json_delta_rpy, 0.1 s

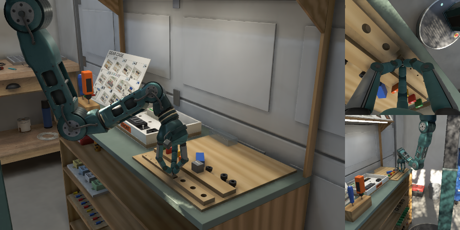R 393 -244 881, 0 -1 -100, -30 95 -1, 5, tips 0 -11 152, 10 6 152, -9 5 152. Base. Camera -148 -1057 1389, 52 79 -32, 83 -56 -1

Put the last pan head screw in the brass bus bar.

{"arm": {"position": {"x": 8.8, "y": 9.7, "z": 7.2}, "rotation": {"roll": 0.2, "pitch": -0.2, "yaw": 1.4}, "grip": 0.00}}
